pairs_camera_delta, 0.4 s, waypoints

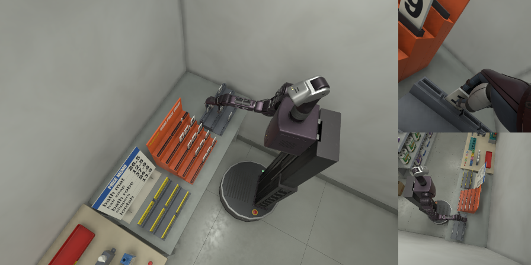R 66 -176 1588, -11 38 92, -87 -49 9, 3, tips 13 29 105, 21 44 106, 5 45 106, -8 34 55, -18 33 50. Base. Camera 1483, -1 -45 -90

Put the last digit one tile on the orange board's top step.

position x=+0 y=-15 z=-29 grip=-3 thumb thumb_x=+1 thumb_y=+10 thumb_z=-4 index index_x=-1 index_y=-2 index_z=-2 middle middle_x=+0 middle_y=-4 middle_z=-2 ring ring_x=+0 ring_y=+0 ring_z=-3 little little_x=+0 little_y=+0 little_z=-2 | base forward=+0 left=+0 turn_left=+0.0
